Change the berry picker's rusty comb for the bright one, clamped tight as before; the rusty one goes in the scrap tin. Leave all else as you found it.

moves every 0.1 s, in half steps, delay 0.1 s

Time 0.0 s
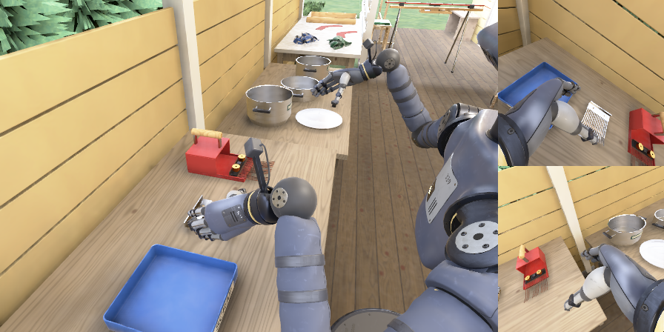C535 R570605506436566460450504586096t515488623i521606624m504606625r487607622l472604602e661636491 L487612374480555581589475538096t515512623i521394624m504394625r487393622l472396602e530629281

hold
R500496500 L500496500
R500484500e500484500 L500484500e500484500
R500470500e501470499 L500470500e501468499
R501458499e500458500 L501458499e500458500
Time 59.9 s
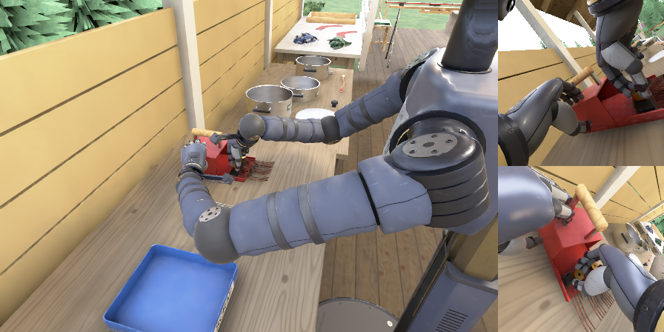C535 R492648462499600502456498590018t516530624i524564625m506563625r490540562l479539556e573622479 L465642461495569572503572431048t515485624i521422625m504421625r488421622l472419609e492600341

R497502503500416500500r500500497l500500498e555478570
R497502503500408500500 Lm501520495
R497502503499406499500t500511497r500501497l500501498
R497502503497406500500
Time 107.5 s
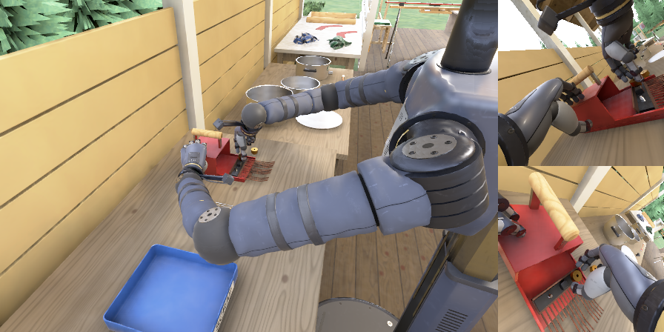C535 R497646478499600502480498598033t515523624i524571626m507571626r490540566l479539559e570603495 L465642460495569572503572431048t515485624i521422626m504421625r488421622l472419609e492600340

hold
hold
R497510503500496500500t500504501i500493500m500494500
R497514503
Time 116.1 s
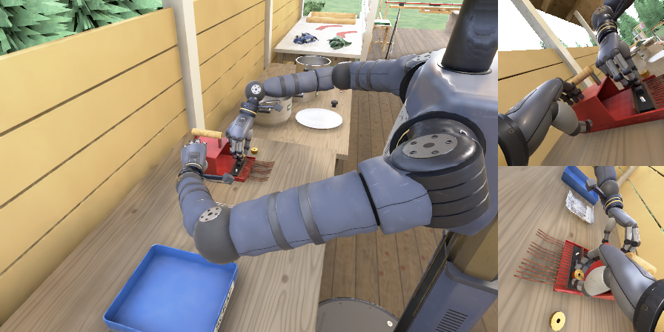C535 R497648478498600499465498406018t516530624i523563625m507564625r490542556l478542551e577590506 L465642461495569572503572431048t515485624i521422625m504422625r488421622l472419609e492600340

R494502500499438499500 Li500501500m501519496
R494500500499464499500t497509497i500496499r500501500
hold
hold
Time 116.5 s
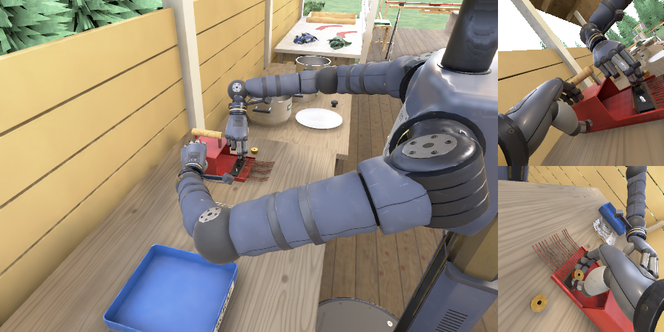C535 R497648478499600497503497400018t516530624i524563625m507564625r490543556l478542551e569590501 L465642461495569572503572431048t515485624i520422625m504422625r488421622l472419609e492600340

R496502499501502499500t497508498i499497499
R494500500501510499500t499503499i500499499m500498499 Li501501501
R494498500501538499500t500499500i500501500m500501500
R494494500501570499500t500498500i500502500m500502500e567496537
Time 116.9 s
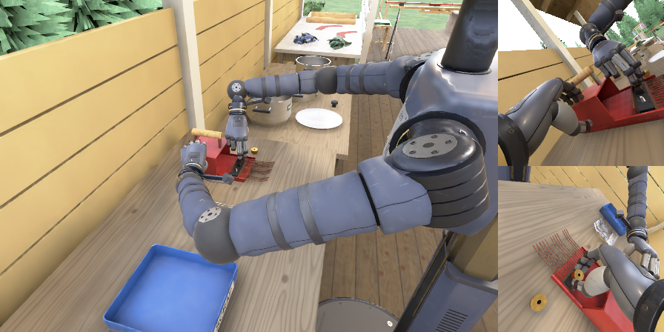C535 R497648478499600498497498400019t516529624i524563625m507564625r490543556l478542551e573590503 L465642460495569572503572431048t515485624i521422626m504421625r488421622l472419609e492600340

R499494501500590500500t500498500i500503500m500503500
R500498503500598500500t500497500i500504500m500505500
R499502501499590499500t500496500i500505500m500506500r500498503l500499503e568484530
R497502500497576500500t499496500i500504501r500499503
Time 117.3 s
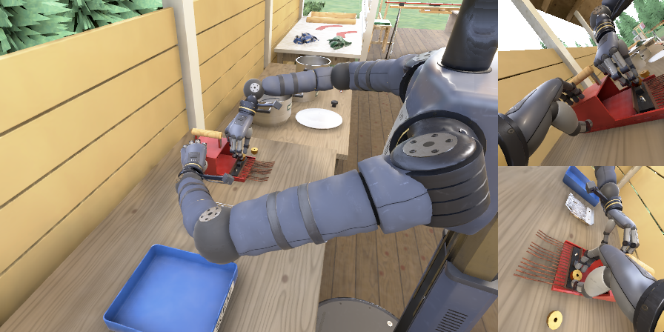C535 R497647478499600500435499424026t516526624i524567625m507568625r490543556l478542551e589587511 L465642460495569572503572431048t515485624i521422626m504421625r488421622l472419609e492600340

R497504500499570501500r500498507l501498506 Li500501499
R497504500500568500500i500502500l501499504
R497502500499568499500i500501500r500500504l500500503e513508501
R496502502500570500500r500500502l500500502 Li499501500
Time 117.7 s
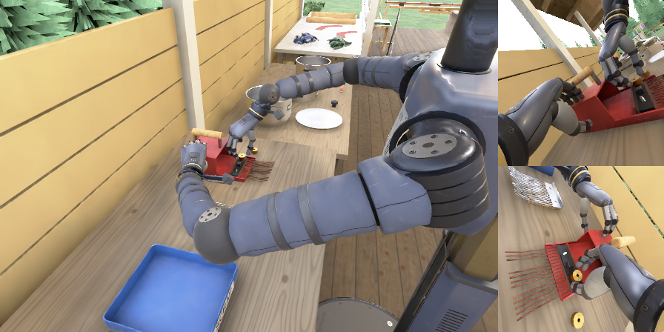C535 R497647478498600500406498467033t515523624i524570625m507571625r490541563l478540557e594586513 L465642460495569572503572431048t515485624i521422625m504421625r488421622l472419609e492600340

R496504502500576500500r500500502
R493502502500584500500
R494502503500592500500l501500501
R494502503500600500500r500500501
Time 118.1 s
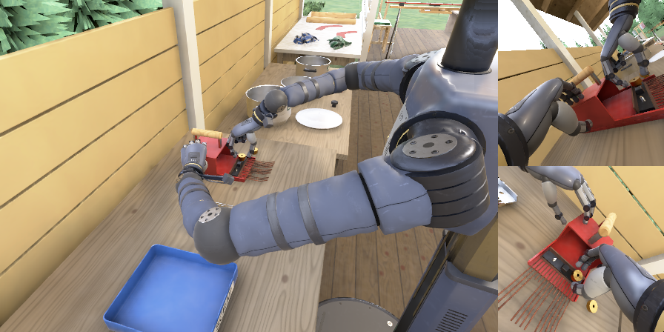C535 R497647478498600501404498526033t515523624i524571625m507571625r490541565l478540558e591593510 L465642460495569572503572431048t515485624i521422625m504421625r488421622l472419609e492600340

R494504503501606499500e428538458 Li500502500m500520495
R494504503501608499500l500499501
R496502502501600499500
R497504500500576497500e439520454
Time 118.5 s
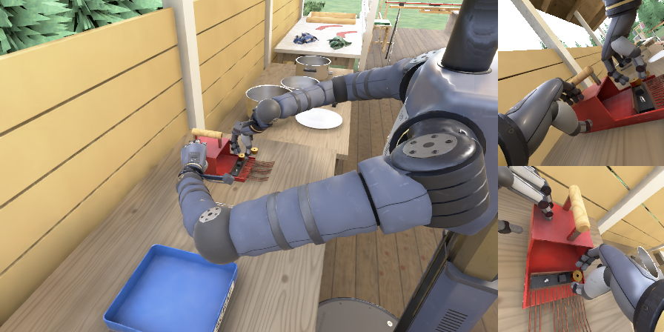C535 R497646478498600502451497587033t515523624i524571625m507572625r490541566l479539559e575601499 L465642461495569572503572431048t515485624i521422625m503422625r488421622l472419609e492600340

R497504503500548497500 Li501501500
R497504503500522497500
R499504501500506497500
Lm501519495
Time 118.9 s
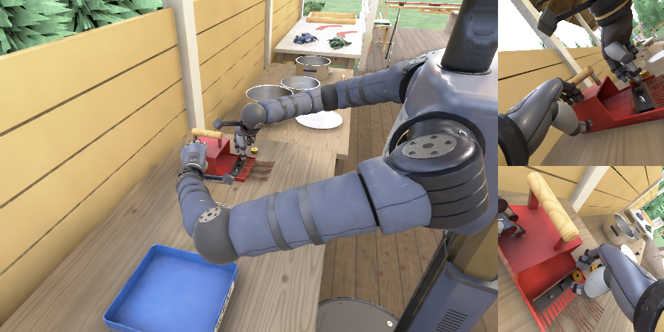C535 R497646478499600502479498598033t515523624i524571625m507572625r490541566l478539560e570603495 L465642461495569572503572431048t515485624i521422625m503422625r488421622l472419609e492600340

hold
R496506502t500504500i500495500m499495500
R496512502500498500500
R497514503500496500500t500504500i500495500m500495500
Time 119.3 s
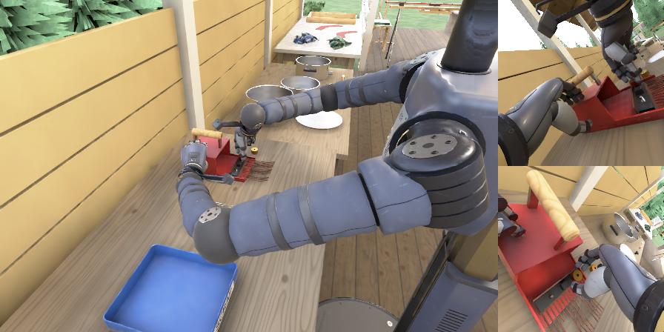C535 R497647478499600502479498598027t515526624i524568625m506568625r490541566l478539560e570603495 L465642461495569572503572431048t515485624i521422625m504422625r488421622l472419609e492600340

R497510503500496500500t500504500i500495500m500495500
R497506503500496500500
R499504501501494499500t500504500 Li499501500m501519495
Rt500503499m500499499
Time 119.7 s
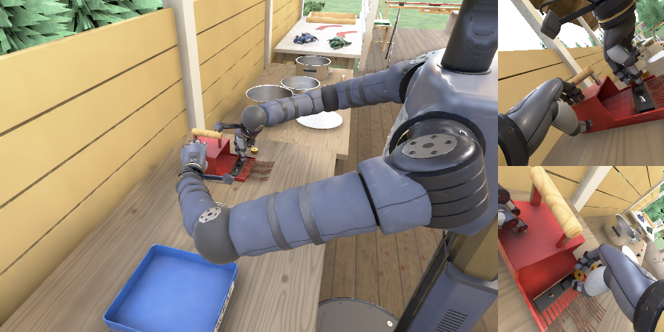C535 R497648478499600503475497597021t516528624i524564626m506564626r490541566l478539560e571603496 L465642461495569572503572431048t515485624i521422625m504422625r488421622l472419609e492600340

R496502502499496499500t500507498i499496498m500497498r500500497l501501498
R496502502499486499500t500510497i499494498m500495498
R497502503500462500500r500500497l501500497
R497502503500440500500i499494499m500495499r500500497l501500497
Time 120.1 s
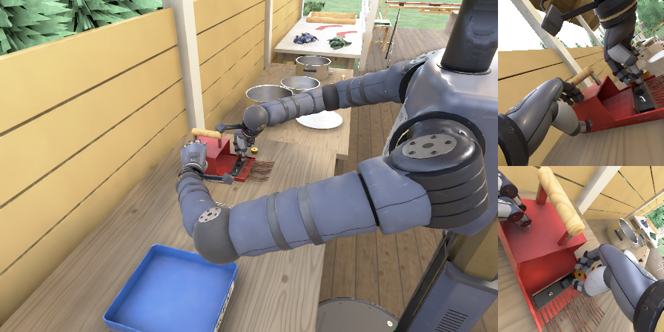C535 R497648478500600503461497592019t516530624i524563625m506563625r490541563l479540557e574602498 L465642461495569572503572431048t515485624i521422625m504422625r488421622l472419609e492600340

R497502503499426501500e557472544
R497502503497420500500r500500497l500500498
R499502501499418499500t500510497r500500497l500500498 Li500501500m501519496
R499502501500424500500
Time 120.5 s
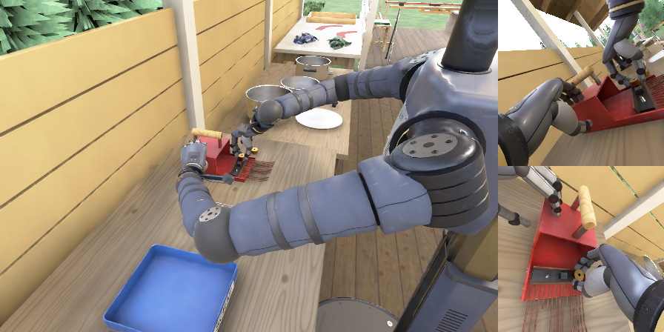C535 R497648478499600502417498555018t515529624i524563626m506563625r490540560l479540554e586596507 L465642461495569572503572431048t515485624i521422625m504422625r488421622l472419609e492600340

R496502502499442501500r500501497l500501498e536474523
R496502502499464501500
R497500503499484499500 Li501501500
R497498503499496499500t501510498r500501499l500501499
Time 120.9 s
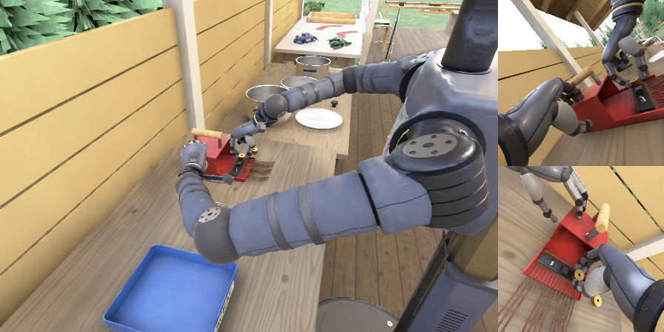C535 R497648478498600501404498527018t515530624i524563626m506563625r490541557l479540552e592592511 L465642461495569572503572431048t515485624i521422625m504421625r488421622l472419609e492600340

R496496502
R496498502
Rr499501499l500501499
R497502503
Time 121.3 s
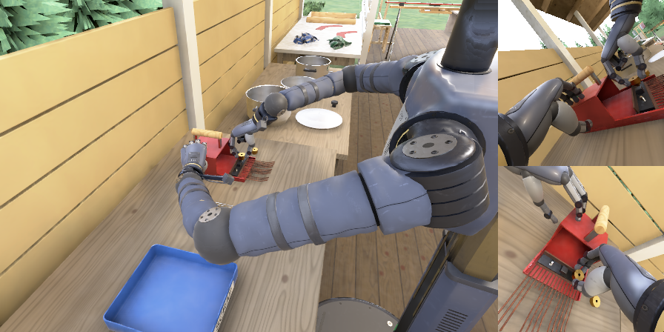C535 R497647478498600501404498527019t515530624i524563626m506563625r490542556l478542551e592592511 L465642461495569572503572431048t515485624i522422625m504421625r488421622l472419609e492600340

Li499502500
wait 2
R497498503
R499492501
R500484500500498500500
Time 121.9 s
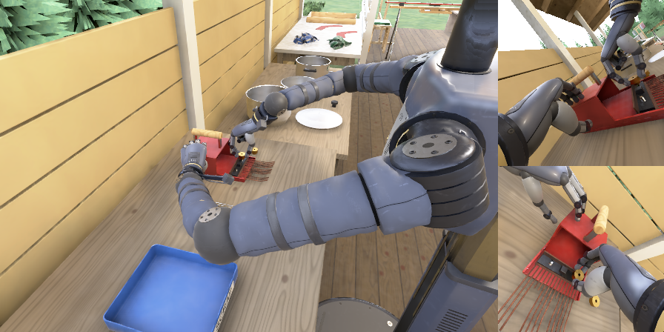C535 R497646478498600501404497527019t515530624i524563626m506563625r490543556l478542551e592591511 L465642461495569572503572431048t515485624i521422625m504421625r488421622l472419609e492600340

R508482497500492500500
R525484488500482500500
R542490479500472500500 Lm501520495
R558498469499462499500
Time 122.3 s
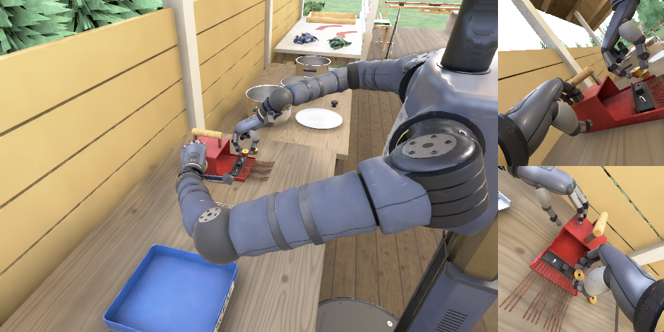C535 R503642475497600501401497515019t515530624i524563626m506563625r490543556l478542551e597589513 L465642460495569572503572431048t515485624i521422625m504421625r488421622l472419609e492600340

R568506465499456499500
R574510462500452500500
R575510460499450499500e556472511
R574510462499450499500e550470508 Lm500520495
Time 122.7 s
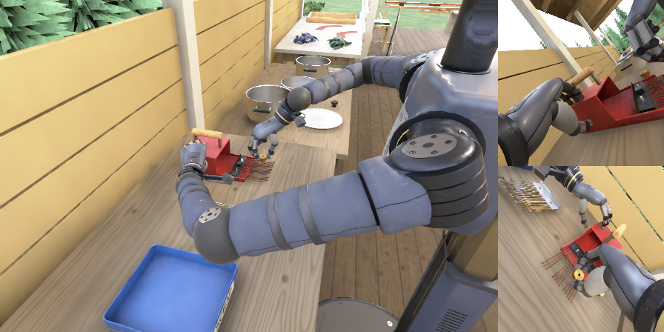C535 R520643466497600500402497479019t515530624i524563626m506563625r490543556l478542551e610584516 L465642461495569572504572431048t515485624i521422625m505421625r488421622l472419609e492600340

R565514465499456499500
R551522474499466499500
R532526483499478499500
R515526492499488499500
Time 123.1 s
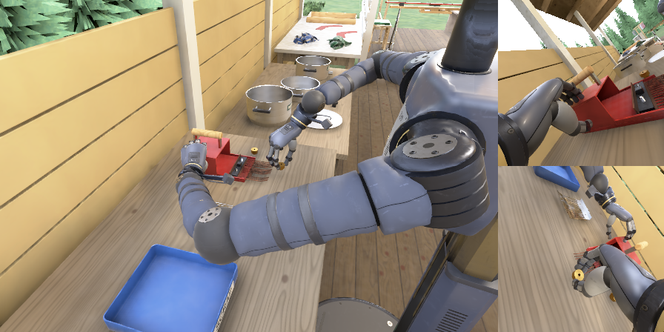C535 R532647460497600499411497454019t515530624i524563626m506563625r490543556l478542551e617582517 L465642461495569572503572431048t515485624i521422625m504422625r488421622l472419609e492600340

R506518497499494499500 Li501501500m501520496
R500510500
R497506503
hold
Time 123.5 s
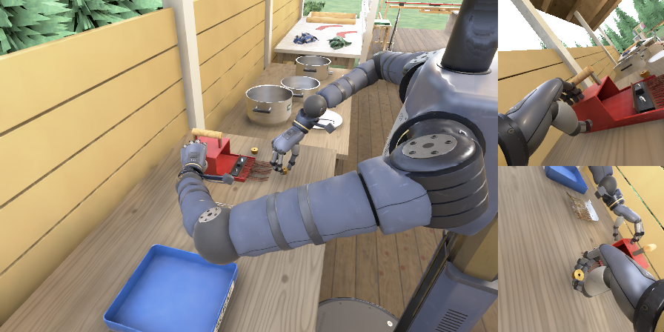C535 R533650459498600499412497452019t515530624i524563626m506563625r490543556l478542551e618582517 L465642460495569572503572431048t515485624i521422625m504421625r488421622l472419609e492600340

Lm500520495
hold
R496502502
Li500501500
Li499501500
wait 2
R496506502
R496512502
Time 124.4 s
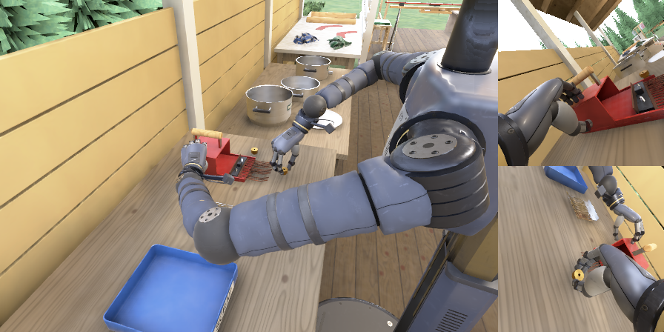C535 R533650459498600499412497452019t515530624i524563626m506563625r490543556l478542551e617582516 L465642461495569572503572431048t515485624i521422625m503422625r488421622l472419609e492600340

R497516503
R497518503500500500500 Lm501520495
R496514502
R496508502
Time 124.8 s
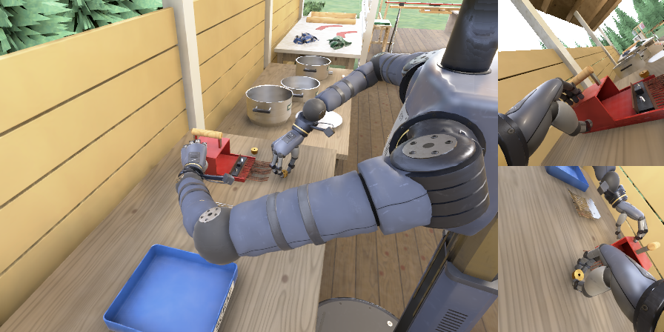C535 R533653459498600499412497452019t515530624i524563626m506563625r490543556l478542551e617584516 L465642461495569572503572431048t515485624i521422625m503422625r488421622l472419609e492600340

Li501502500
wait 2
Rt500505499i499497499m500498499 Lm501520495
R497502503500498500500t501500500i500499500m500499500
R496502502500496500500t500499500i500502500m500502500
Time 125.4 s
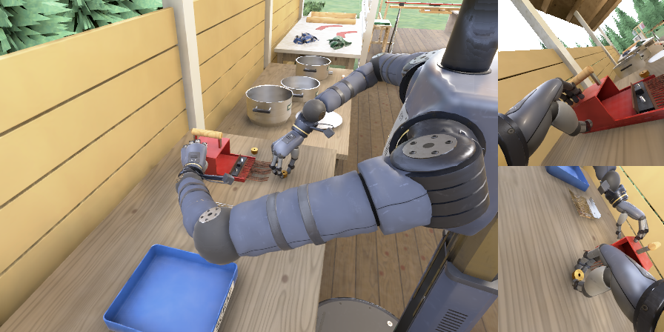C535 R533653459497600499413497451020t515529624i524563626m506563625r490543556l478542551e617584516 L465642461495569572503572431048t515485624i522422626m504422625r488421622l472419609e492600340

R496498502t500497500i500503500m500503500 Li499501499
R497484503t500497500i500504500m500504500
R497466503500504500500t500494500i500507500m500506500r500499502l500499501 Lm501519495
R496450502t500496500i500505500r501497503l501498505 Li500501500
